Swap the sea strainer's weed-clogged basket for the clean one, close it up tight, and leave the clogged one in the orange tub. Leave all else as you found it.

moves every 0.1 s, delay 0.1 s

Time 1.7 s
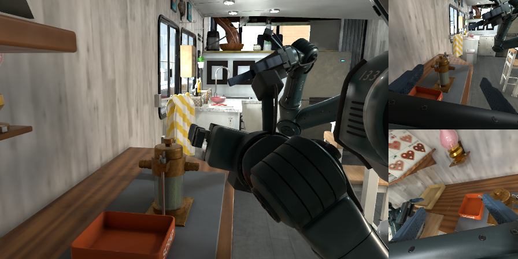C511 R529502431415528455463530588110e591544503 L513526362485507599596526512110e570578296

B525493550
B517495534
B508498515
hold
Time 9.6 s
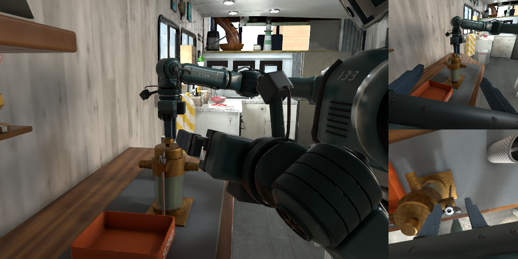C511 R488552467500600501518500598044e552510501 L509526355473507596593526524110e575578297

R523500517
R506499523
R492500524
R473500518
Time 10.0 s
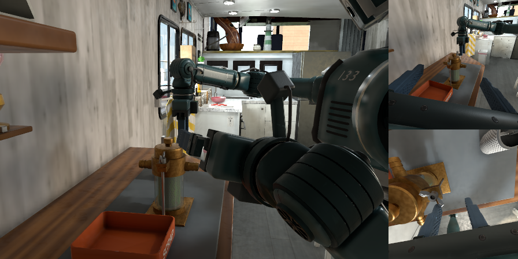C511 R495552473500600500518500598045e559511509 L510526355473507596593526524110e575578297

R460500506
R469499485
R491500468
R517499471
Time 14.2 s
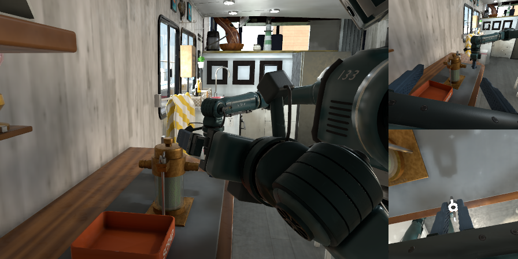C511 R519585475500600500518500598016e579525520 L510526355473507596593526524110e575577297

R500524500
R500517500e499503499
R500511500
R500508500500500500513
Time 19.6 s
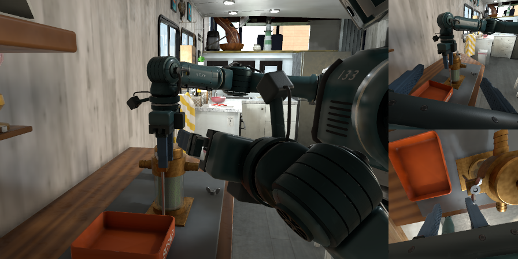C511 R486553420499600500518500598046e537507475 L510526355473507596593526524110e575577297

R464500517
R465500498
R477500484
R494500476
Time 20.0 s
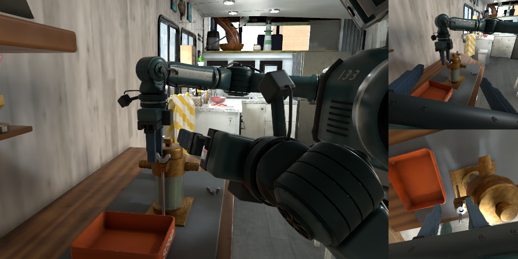C511 R476553428500600500519500598046e536507472 L510526355473507596593526524110e575577297

R507499475
R526499482
R539499494
R531500516
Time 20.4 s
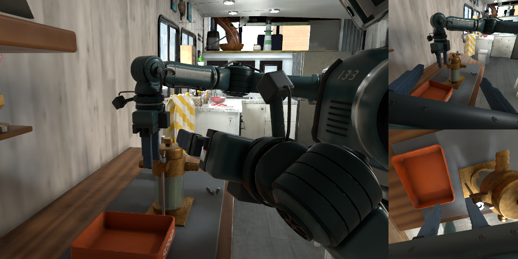C511 R478553419500600500519500598046e535507467 L509526355473507596593526524110e575577297

R510500532
R482500530
R464500516
R465500498
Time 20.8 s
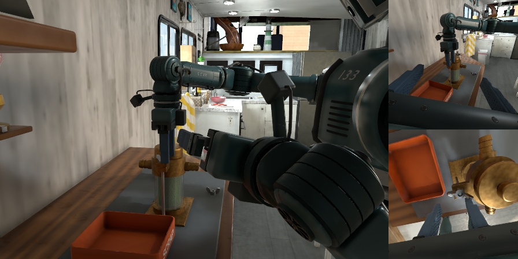C511 R484553427500600499519501598046e538507478 L510526355473507596593526524110e575577297

R477500483
R494500476
R507499476
R526499483
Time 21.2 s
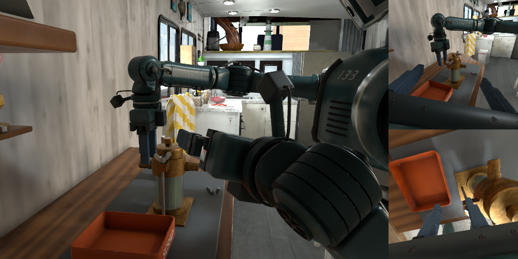C511 R474553423501600500519500598046e535507466 L510526355473507596593526524110e575577297

R539499494
R530500516
R509500532
R482500530
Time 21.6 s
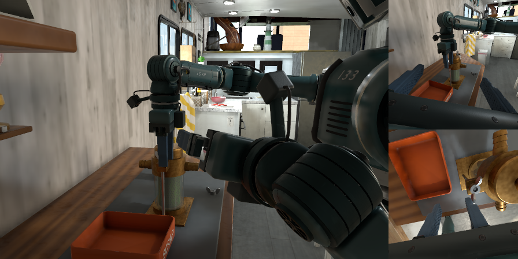C511 R486553420499600500518500598046e537507475 L510526355473507596593526524110e575577297

R464500517
R465501498
R477501483
R493500476
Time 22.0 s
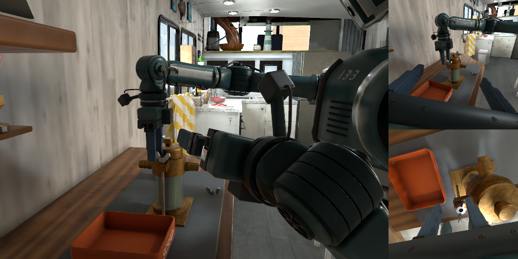C511 R476553428500600500519500598046e536507472 L510526355473507596593526524110e575577297

R507499476
R526499483
R539499494
R531499515
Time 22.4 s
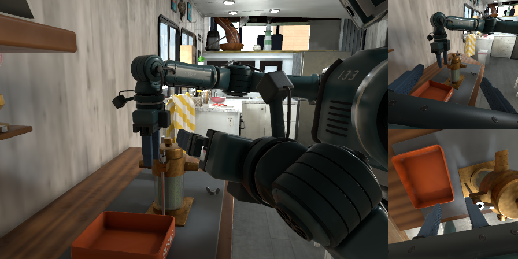C511 R478553419500600500519500598046e535506467 L509526355473507596593526524110e575577297

R510499532
R482500530
R467500518500501499489
R480499509501500500500
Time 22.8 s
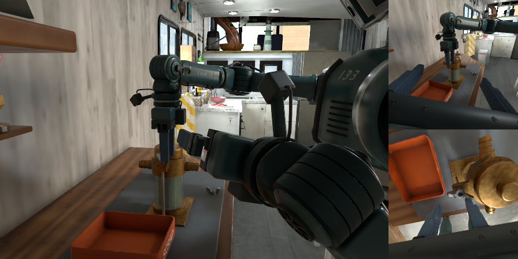C511 R484552427500600499519501598045e538507478 L510526355473507596593526524110e575577297

R504497504
R511497503
hold
hold
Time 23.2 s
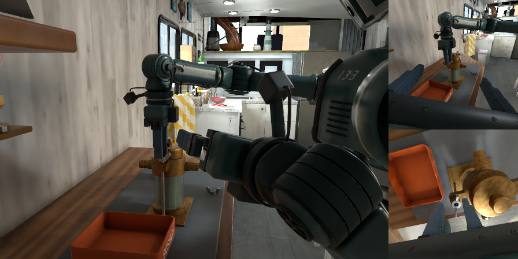C511 R482551430500600500519500598034e538506478 L510526355473507596593526524110e575577297

hold
hold
hold
R500503501500504500496
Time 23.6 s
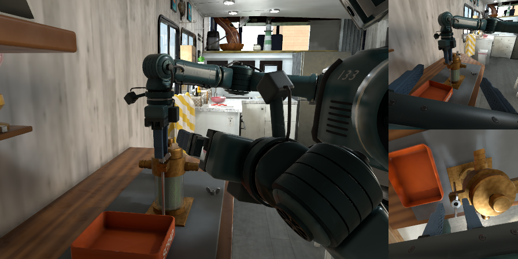C511 R482552429500600500519500598034e538506478 L510526355473507596593526524110e575577297

R500506502500508500493
R501507503500509500500
R501506503500509500500
R500504501500510500500
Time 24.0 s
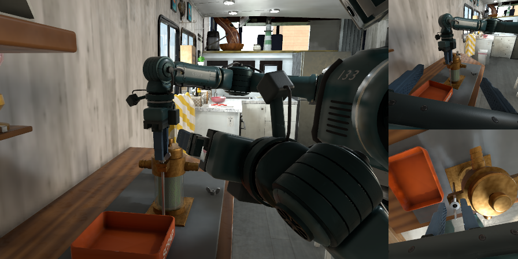C511 R482553430500600500527500596027e538507478 L510526355473507596593526524110e575577297

R500502500500511500500
R500500500500508500500
R500500500
hold
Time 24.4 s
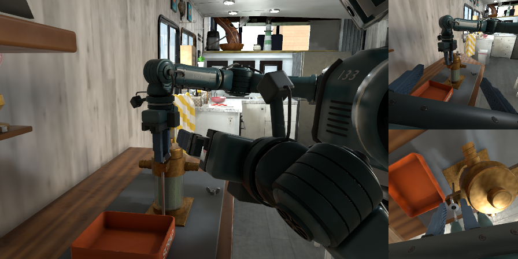C511 R482555431500600500540500591027e539508479 L510526355473507596593526524110e575577297

R500500500500500500472
hold
R500500500
hold
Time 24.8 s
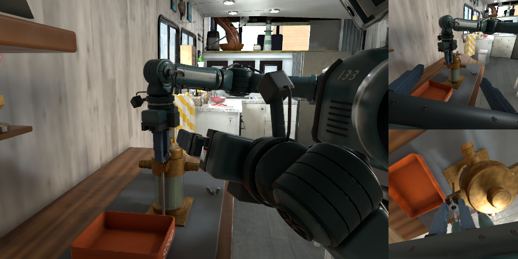C511 R482555431500600500541500591017e539508479 L510526355473507596593526524110e575577297

hold
hold
R500492499
R501485498
R505480494
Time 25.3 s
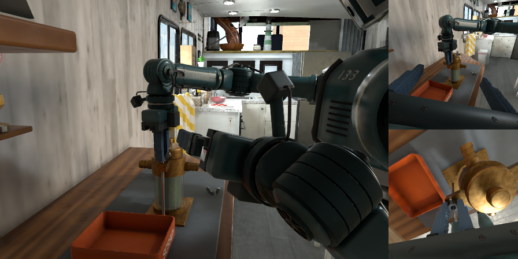C511 R482553431500600500541500591016e539507479 L509526355473507596593526524110e575577297

R512483488
R522495479500498500500
R531510472500497500500
R532525473500494500500
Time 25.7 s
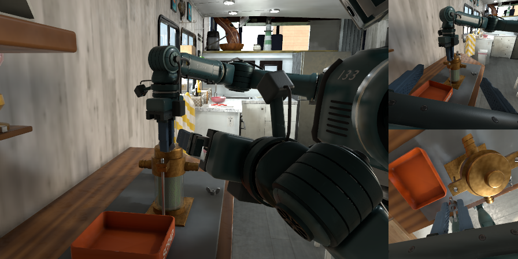C511 R487548425500600500540500592016e539504478 L510526355473507596593526524110e575577297

R530535477500491499500
R528540480500489499500
R526541481499489500500
R522544484499491500500
